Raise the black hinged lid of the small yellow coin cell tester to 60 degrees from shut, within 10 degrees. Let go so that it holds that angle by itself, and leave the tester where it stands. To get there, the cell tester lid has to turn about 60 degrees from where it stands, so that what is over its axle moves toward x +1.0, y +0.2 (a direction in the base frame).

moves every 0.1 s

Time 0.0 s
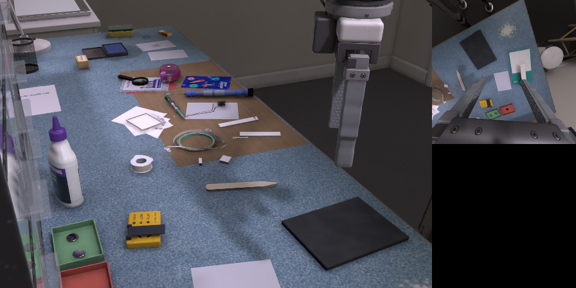C529 R531565370500600500486500401080e591461415

R500500500500500500493
R497502500498503502500
R492505501496507504488
R486509503494511507500
R480514505492514509491
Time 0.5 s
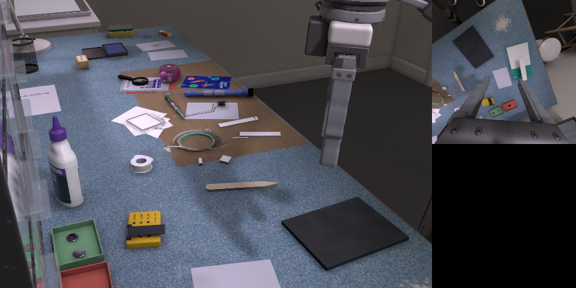C529 R528567370495600496478495403064e592461416

R475517506490515510500
R473520508490516509490
R471521510490516510500
R471521510491516510491
R472521511491515510500
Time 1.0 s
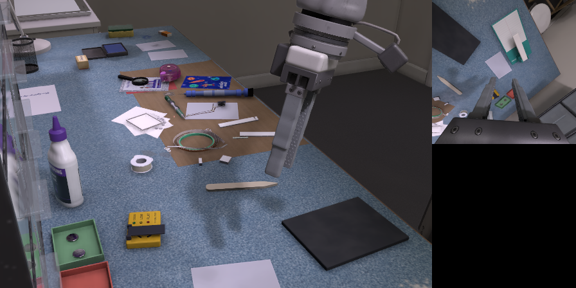C529 R514578374473595483454472416036e589462417

R473522512491516510490
R473521513490516510500
R474521513490516510491
R474522515490516510500
R475522516491516510497
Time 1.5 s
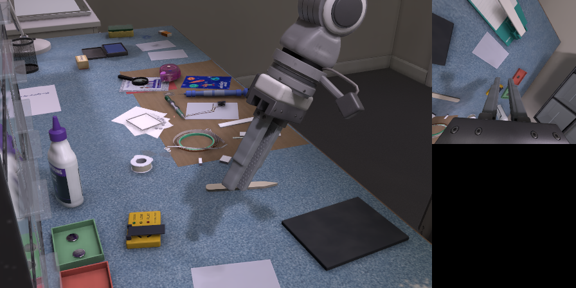C529 R501588382453585479440451437015e582468418

R476522516491516510500
R477522516491515510500
R477522517490516510500
R478523518490516510500
R479523518491516510500
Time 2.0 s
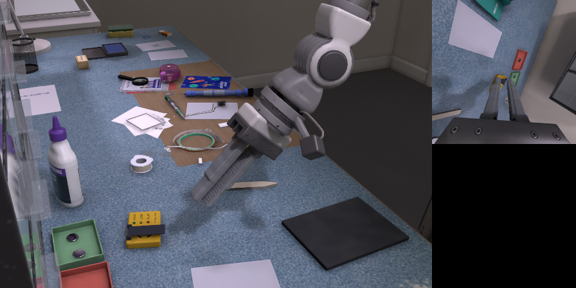C529 R490600390434573482436432464014e572478419

R480524518491516510500
R481522516491515510500
R483520515491515510500
R487517511492514509500
R491513507493511507500
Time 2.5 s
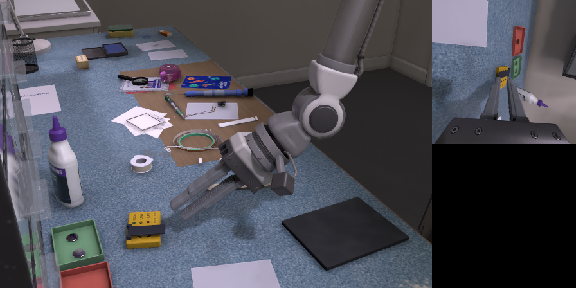C529 R481610397420559491442419490014e563493419

R495508504496507505500
hold
hold
hold
hold
R498504499
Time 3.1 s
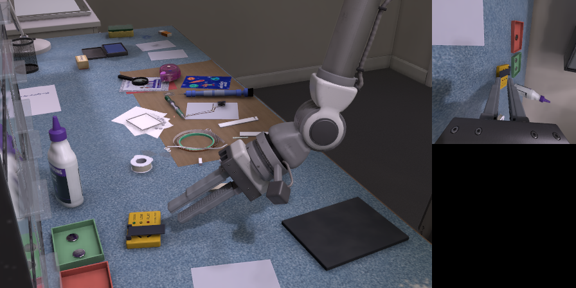C529 R480611398417556493444417495014e562497418

R494509498
R491513498
R489513498
R489511498e496514498
R490508498e498511496
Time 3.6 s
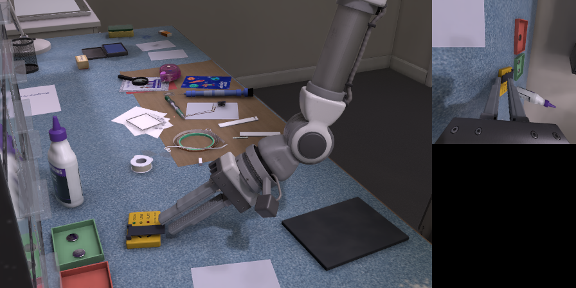C529 R476616397417556493444417495014e560503417

R494505499
R496503500
hold
hold
hold
R500500500499500500496
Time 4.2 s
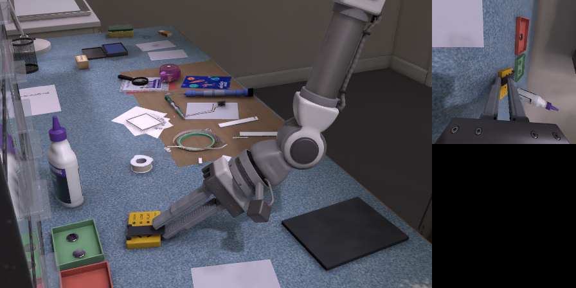C529 R474618397417556493444417495014e560505417

hold
R500500500500500500497
hold
R500500500500500500497
hold
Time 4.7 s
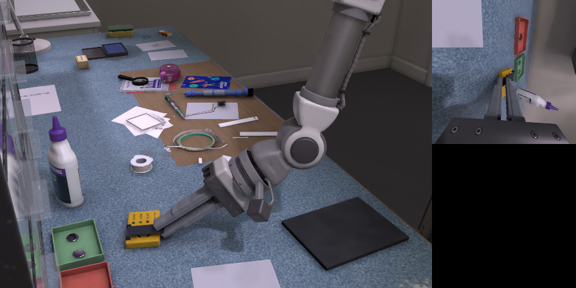C529 R474617397417555493445417495007e560505417

R501501500500500498500
R501500500501500497500
R501497500501500495500
R501494500501500492500
R500492500501500490500
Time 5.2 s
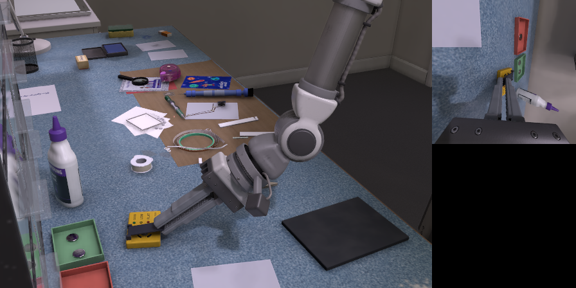C529 R474616397420560493440420495006e561501417

R499491500501500488506
R497490500501500487506
R495489500501500487500
R494490500501500488506
R493490499501500488500
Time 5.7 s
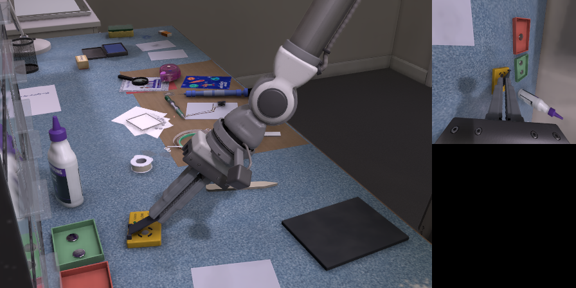C529 R473611397434575494425434494004e565495413

R493491499501500488506
R493493499501500489506
R494494499501500491506
R496497499501500494506
R497498499501500496506
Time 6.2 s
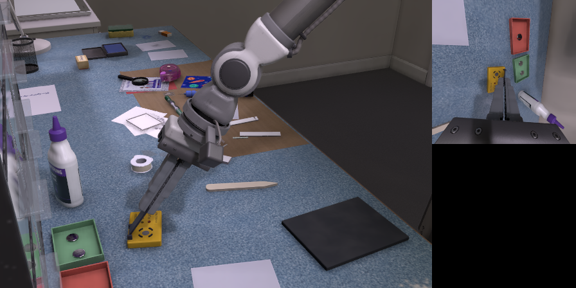C529 R470608397448585495415448493002e568498404

hold
hold
hold
R500500500500500500514
hold
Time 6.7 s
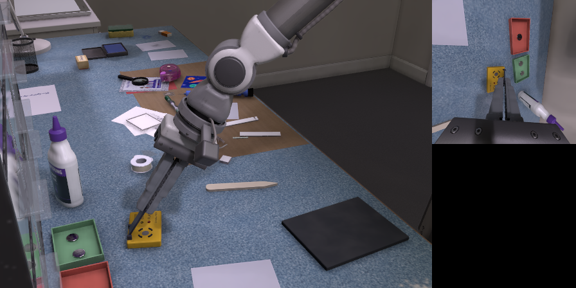C529 R469607396449586495414449492011e568499403

hold
hold
R500500500500500500520
R501498501
R503494501500500500526
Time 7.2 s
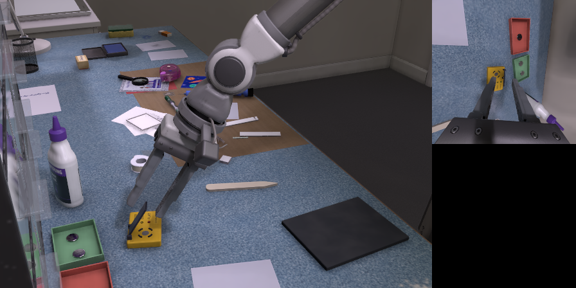C529 R469607397449586495414449492036e569499403

R508487501
R513479501500500500530
R516470503
R517466504
R516468504
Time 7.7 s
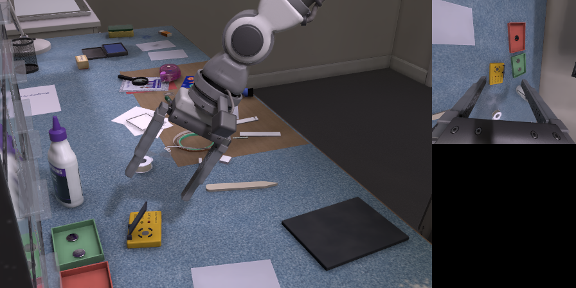C529 R475598397449586495414449492080e574487404

R513475503
R508485503
R504493501
hold
hold
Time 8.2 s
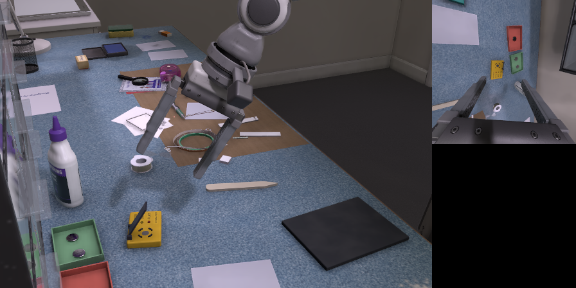C529 R479589398449586495414449492080e579481405

hold
hold
hold
hold
hold
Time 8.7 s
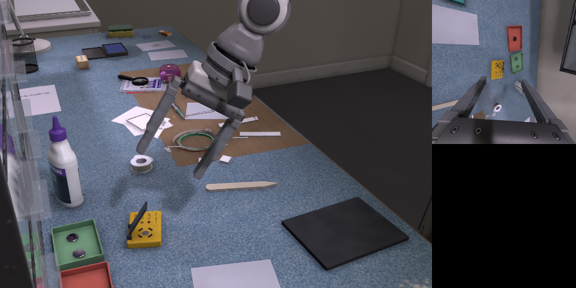C529 R479589398449586495414449492080e579481404

hold
hold
hold
hold
hold
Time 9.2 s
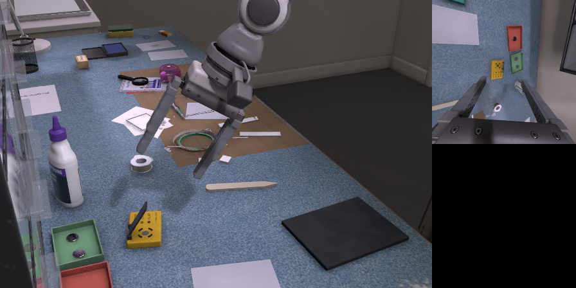C529 R479589398449586495414449492080e579481404

done
